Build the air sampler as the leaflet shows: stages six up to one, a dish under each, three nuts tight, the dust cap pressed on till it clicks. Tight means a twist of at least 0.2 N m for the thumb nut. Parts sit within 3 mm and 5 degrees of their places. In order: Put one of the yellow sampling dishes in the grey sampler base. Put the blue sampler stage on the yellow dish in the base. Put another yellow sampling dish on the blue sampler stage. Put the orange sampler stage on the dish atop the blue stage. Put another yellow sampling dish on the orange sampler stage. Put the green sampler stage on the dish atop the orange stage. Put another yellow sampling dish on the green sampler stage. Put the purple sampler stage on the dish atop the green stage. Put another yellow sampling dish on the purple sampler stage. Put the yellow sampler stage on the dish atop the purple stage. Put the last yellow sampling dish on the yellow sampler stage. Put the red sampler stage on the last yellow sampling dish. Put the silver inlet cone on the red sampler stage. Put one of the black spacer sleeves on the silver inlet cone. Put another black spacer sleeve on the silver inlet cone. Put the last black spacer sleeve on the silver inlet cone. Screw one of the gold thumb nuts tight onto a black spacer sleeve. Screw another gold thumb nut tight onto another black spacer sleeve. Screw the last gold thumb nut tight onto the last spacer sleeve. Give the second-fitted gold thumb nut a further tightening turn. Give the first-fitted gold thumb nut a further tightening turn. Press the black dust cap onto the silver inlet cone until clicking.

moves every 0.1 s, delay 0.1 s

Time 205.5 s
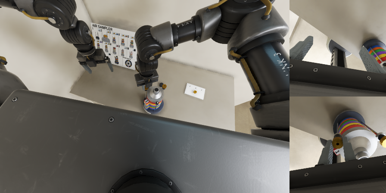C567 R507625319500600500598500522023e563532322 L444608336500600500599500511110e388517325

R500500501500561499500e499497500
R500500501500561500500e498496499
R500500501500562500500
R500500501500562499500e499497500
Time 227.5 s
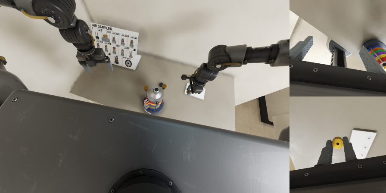C567 R578645323500600500495500600025e627543305 L444607336500600500599500511110e388517325

R453467475499459500500
R453466475499459500500e461471520
R454466476499460500500e458470518
R453467476499460500500e455470516
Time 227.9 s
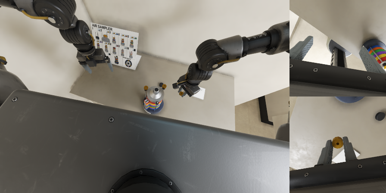C567 R560632313501600500443500582025e614534312 L444608336500600500599500511110e388517325

R451470476499459500500e449472514
R449472478500460500500
R447479481500461501500
R448488484499464501500
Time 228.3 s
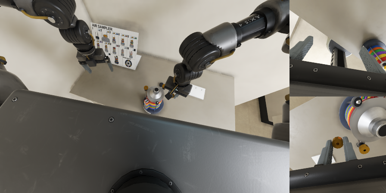C567 R541620304501600501408500540025e594521318 L444608336500600500599500511110e388517325

R455495489499470500500
R464500493500478500500
R479501497500487500500
hold
